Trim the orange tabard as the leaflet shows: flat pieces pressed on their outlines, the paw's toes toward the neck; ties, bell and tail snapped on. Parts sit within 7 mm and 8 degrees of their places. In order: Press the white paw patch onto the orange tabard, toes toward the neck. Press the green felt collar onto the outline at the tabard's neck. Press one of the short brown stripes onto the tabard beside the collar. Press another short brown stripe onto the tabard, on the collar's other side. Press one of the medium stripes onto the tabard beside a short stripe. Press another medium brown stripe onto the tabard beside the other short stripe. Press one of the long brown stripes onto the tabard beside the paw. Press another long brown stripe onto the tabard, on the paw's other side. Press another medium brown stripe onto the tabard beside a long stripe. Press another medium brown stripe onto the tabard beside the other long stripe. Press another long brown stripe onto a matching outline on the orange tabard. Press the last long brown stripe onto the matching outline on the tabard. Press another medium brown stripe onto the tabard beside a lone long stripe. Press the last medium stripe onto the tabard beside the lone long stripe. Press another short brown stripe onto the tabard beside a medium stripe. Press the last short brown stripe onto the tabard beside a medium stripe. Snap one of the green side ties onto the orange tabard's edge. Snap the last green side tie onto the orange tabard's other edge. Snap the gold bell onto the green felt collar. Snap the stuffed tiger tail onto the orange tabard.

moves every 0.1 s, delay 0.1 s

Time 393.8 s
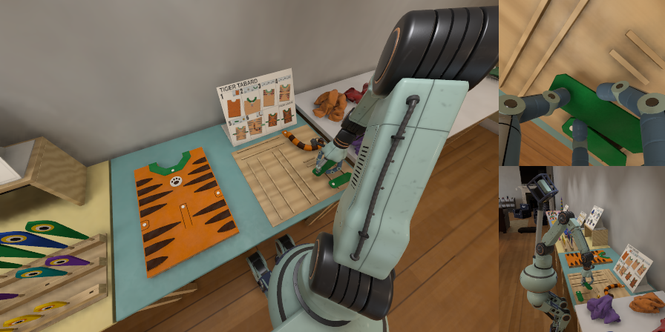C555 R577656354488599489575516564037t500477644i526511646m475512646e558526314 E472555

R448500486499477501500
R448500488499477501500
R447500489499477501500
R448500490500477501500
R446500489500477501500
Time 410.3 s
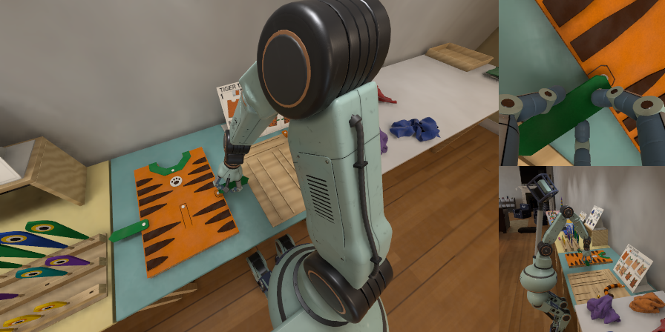C555 R476658333479597491421489560037t500472646i518510644m474516646e518523301 E472555

hold
R499500501500500501500
hold
R500500500
R500501500
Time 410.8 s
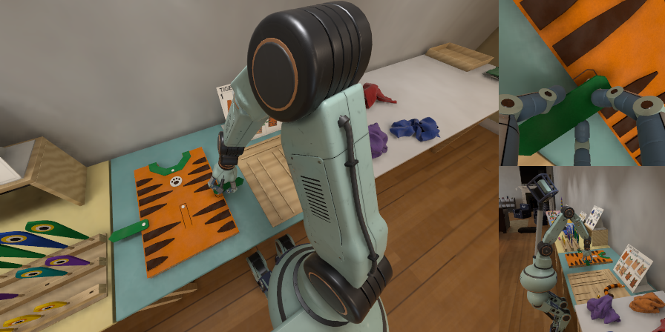C555 R472659333478597491421488560037t500472646i518510644m474516646e516524302 E472555

R500506500501497500500
R500511499501495500500
R500511499
R500509500500499500500
R500507500
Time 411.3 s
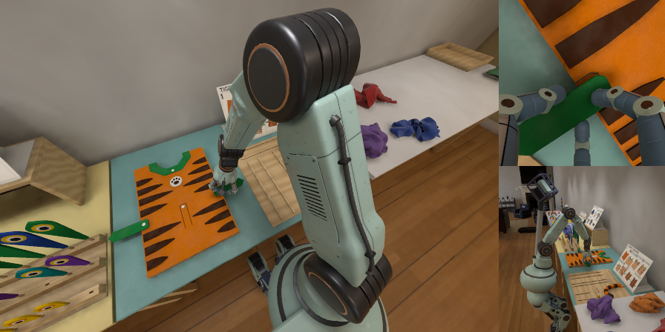C555 R472662333478597490418487556037t500472646i518510644m474516646e514526304 E472555

R500505500
R500506500
R500508500
R500511500
R500513500m507495498
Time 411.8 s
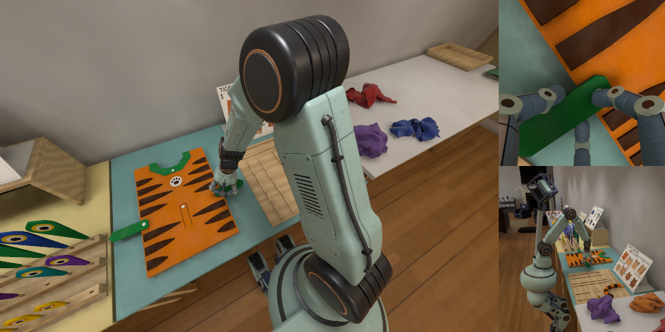C555 R472665333478597490418487556037t500471646i518510642m474515646e513528306 E472555

R500513500
hold
hold
R500511500
R500510500t500508498i497499503m508494498
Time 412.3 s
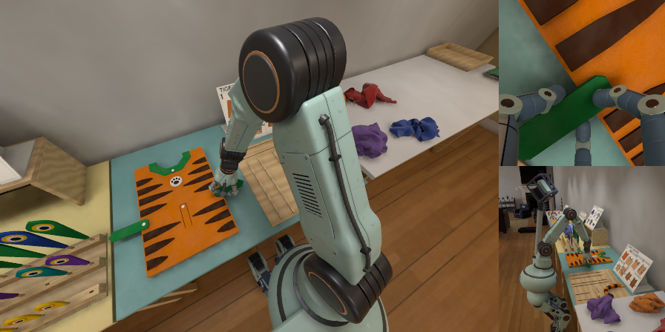C555 R472666333477597490418486556037t500471646i519511641m476516645e513528307 E472555

R500506500t500511496i494497501m511492496
R500501500
R500499500i493497500
R499497500
Ri496498499m512491495
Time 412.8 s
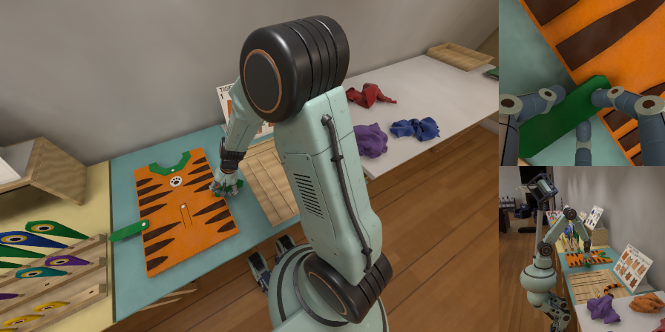C555 R472665333478597490418487556034t500471646i516509642m476516646e513528306 E472555

hold
hold
R500499500
R500501500t500508498m509493497
Rt500503499m503498499
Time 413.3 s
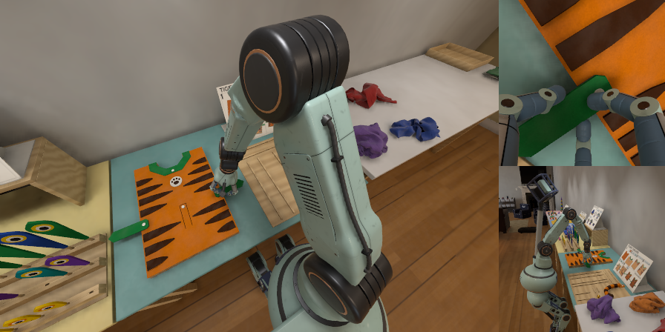C555 R472665333478597490418487556033t500471646i513508641m476516646e513528306 E472555

Rt500499500i501501500m499500500
Rt500497500i503502501m497501500
Rt500495500i505503501m496502500
Rt500494500i514508504m494502500
Rt500497500i517510505m497500500
Ri518510505
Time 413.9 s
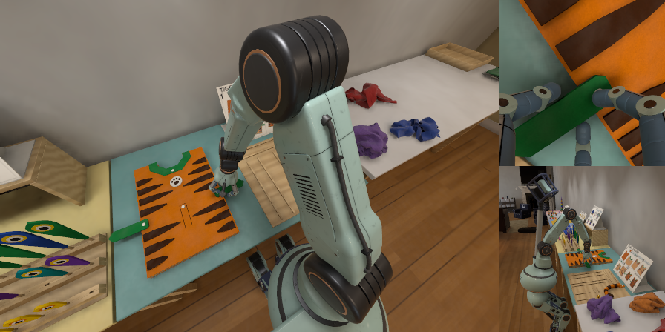C555 R472665333478597490418487556050t500464646i524514644m470519646e513528306 E472555

Ri515508503
Ri510505502
Ri500500501
Ri494497499
Ri493496499
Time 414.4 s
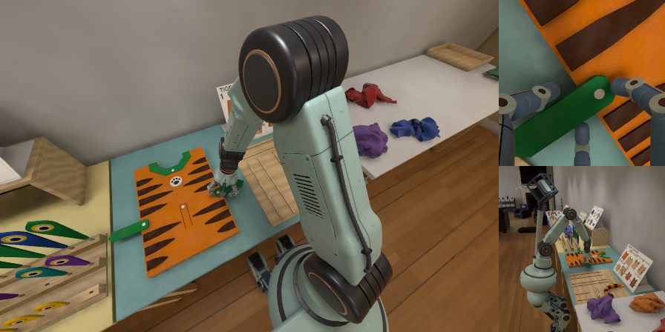C555 R472665333478597490418487556059t500465646i537521648m470518646e513528306 E472555

R500498500
R500491500m500500501
R504483502t500506500i495497500m504497501
R519480507t500512500i489494500m510494500
R534483514500500499500t500508500i492496500m507496500
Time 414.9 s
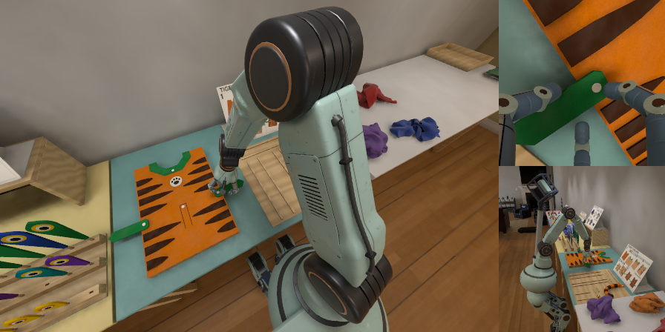C555 R474660334478597491418487556050t500468647i529517647m472517647e515525304 E472555

R544490518501500498500t500503499i494497498m506496498
R547496519501500497500t500503500i496498500m503498500
R548499519501500497500t500504499i496497498m504497498
R549500520501499497500t500507498i491495497m508495497
R549501520501499497500t500501500i499499500m502499500
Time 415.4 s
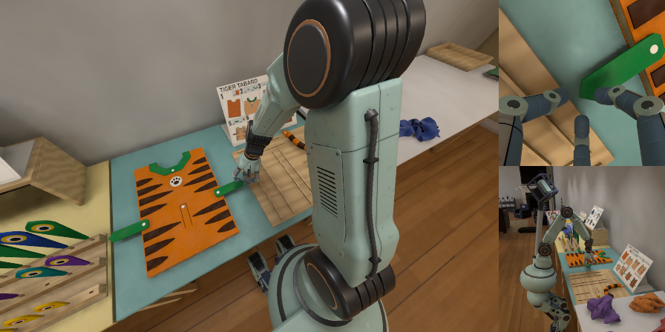C555 R501656344481598492418489556026t500478645i518511645m482510645e528521304 E472555

R549501520502500496500t500503499i496497499m504498499
R550501520502500496500t500497501i504502502m496502502
R550501519501500496500
R550501519501500497500
R549500519501500497500t500499501
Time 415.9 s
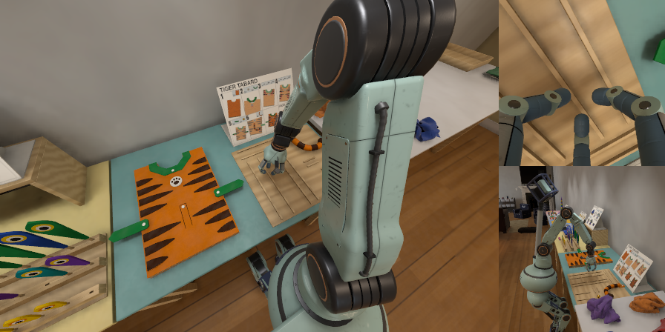C555 R525656354486599494417492555029t500477646i519511646m481511646e535522308 E472555

R549500519502500496500
R549500520502500496500
R549501519501500497500
R550501520501500497500
R548501519501500496500
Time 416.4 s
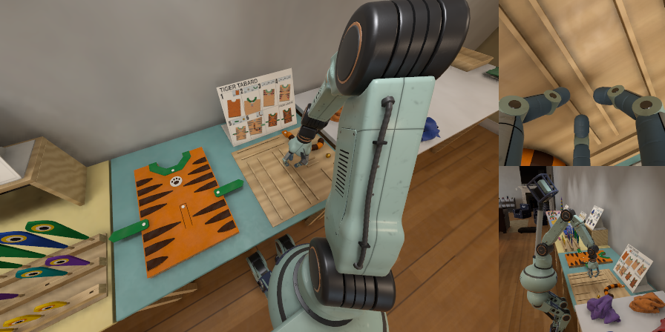C555 R552656364490599496417494555030t500477647i520511646m480511646e545525313 E472555

R548500519502499496500
R549500519502500497500
R549500519501500497500
R549500520501500496500
R549501520502500496500
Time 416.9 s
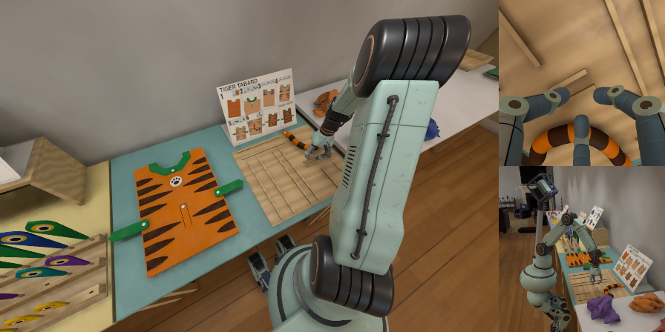C555 R578656375495600498416497554030t500477647i520511646m480511646e556530320 E472555

R546504518502500497500
R544506517501500497500
R534509513
R523509509501500498500
R511506505
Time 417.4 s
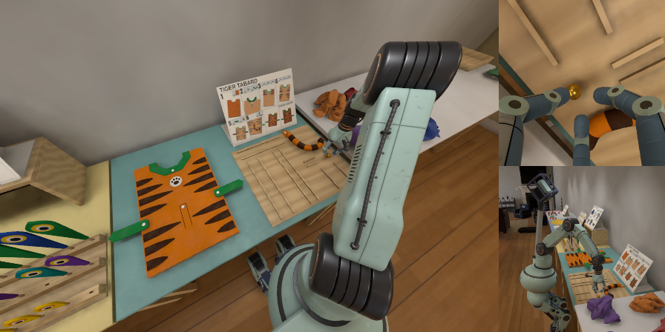C555 R601660384499600499416500554030t500477647i520511646m480511646e568540326 E472555

hold
hold
hold
hold
R500509500
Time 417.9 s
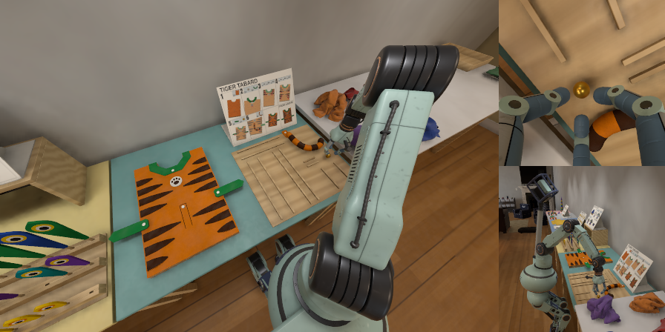C555 R602660385500600500416500554030t500477647i520511646m480511646e569541327 E472555

R501518500
R501519500
R500514500
R499509500
R500507500
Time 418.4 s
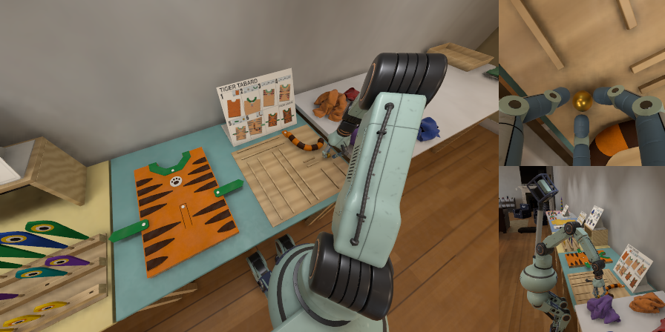C555 R602668384500600500416500554030t500477647i520511646m480511646e570545329 E472555

hold
hold
Rt500505500i496498500m504498500
hold
Rt500505500i496498500
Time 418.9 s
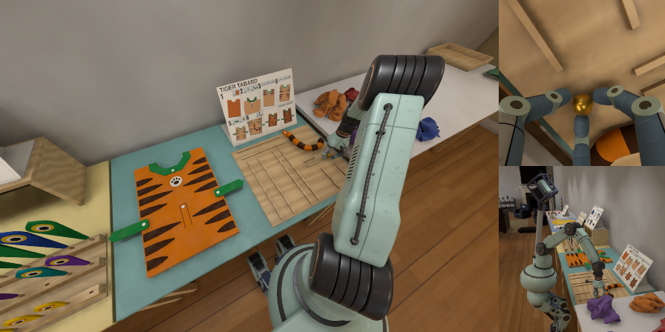C555 R602669385500600500416500554024t500480647i518510646m482510646e570546330 E472555

Rt500501500i498499500
Rt500503498i496498498m504498498
hold
Rt500504499
hold
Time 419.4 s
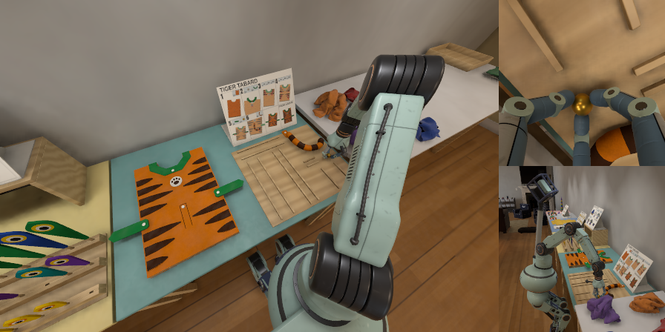C555 R602669385500600500416500554021t500482646i516509646m484509646e570546330 E472555

hold
Rm504498499
hold
R499498500
R499490500
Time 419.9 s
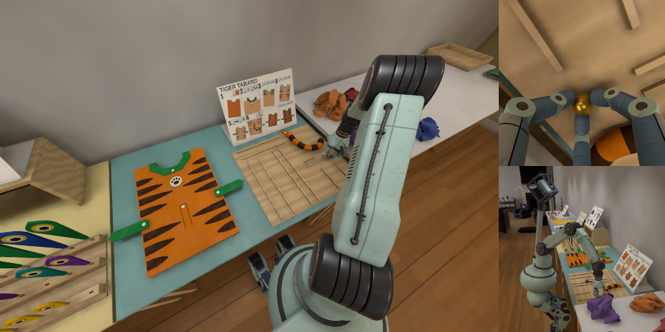C555 R602669385500600500416500554021t500483646i516510646m484509646e570546330 E472555

R496480499
R482473497
R466473495
R454481495
R449492494
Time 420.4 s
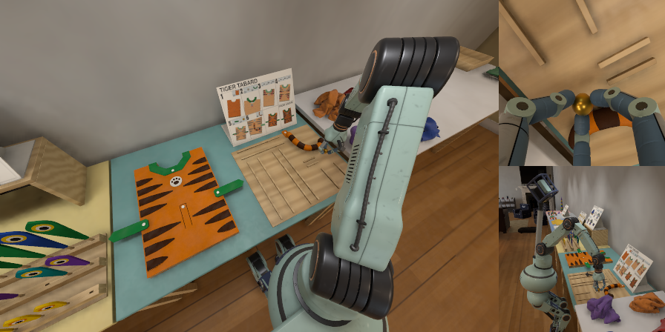C555 R592657383500600500416500554021t500483646i516510646m484509646e565537325 E472555

R446498493
R445500493
R446500493
R445500493
R445500492
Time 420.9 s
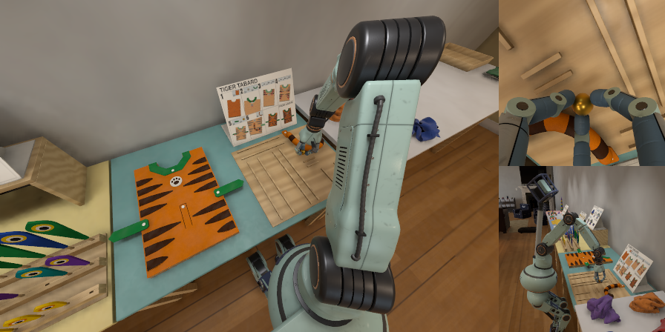C555 R563656379501600500416501554021t500483646i516510646m484509646e550531321 E472555

R446500492
R446500493
R446499493
R445500493
R445500493
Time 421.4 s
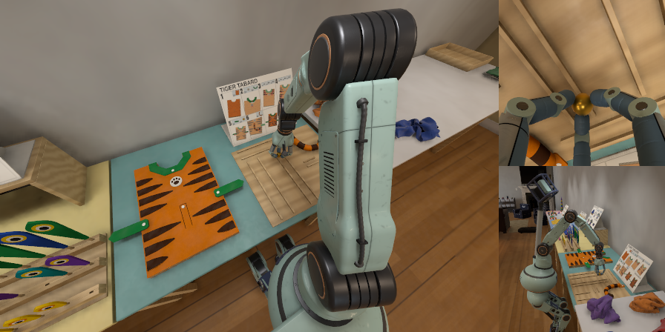C555 R533656375501600500416501554021t500483646i516510646m484509646e537529317 E472555

R446500493
R447500493
R446500493
R446500493
R445500493
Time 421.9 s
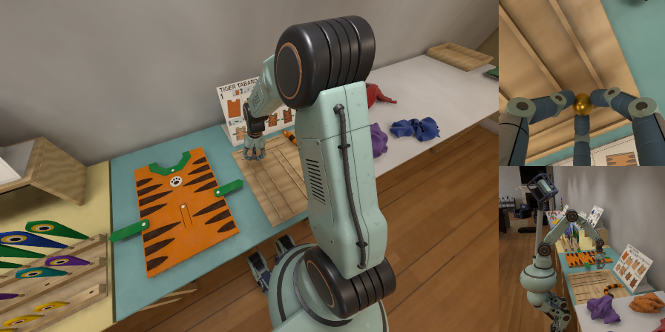C555 R500656371501600500416501554021t500483646i516510646m484509646e522530314 E472555

R445499493
R445500493
R446500493
R446500493
R447500493
